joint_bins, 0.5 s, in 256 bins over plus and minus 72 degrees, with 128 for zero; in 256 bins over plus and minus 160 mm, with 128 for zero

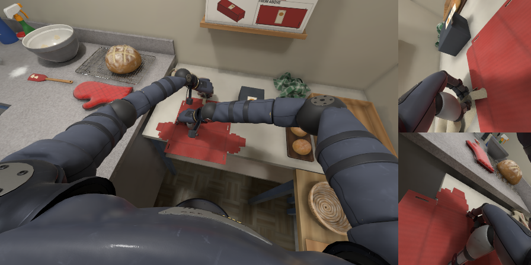R joints 76 1 -116 75 67 -22 18, 479 166 15, 4 6 -100, 30 95 6, 70, tips 15 -12 123, 16 102 125, 6 43 75, -10 40 66, -22 39 60. L joints 54 19 -60 49 -104 40 114, 710 123 18, 38 11 -92, -32 95 -2, 0, tips 17 -42 122, 23 -58 125, 7 -56 124, -10 -42 56, -22 -42 51. Torso joints 781. Base. Camera 114 14 636, 50 12 -86, 23 -97 0

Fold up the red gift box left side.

128 128 128 128 128 128 128 146 128 128 128 128 128 128 128 128 128 128 128 128 128 128 128 129 126 128 124 127 126 127 1 128 125 126 128 130 127 128 130 127 128 128 128 128 128 128 128 128 128 128
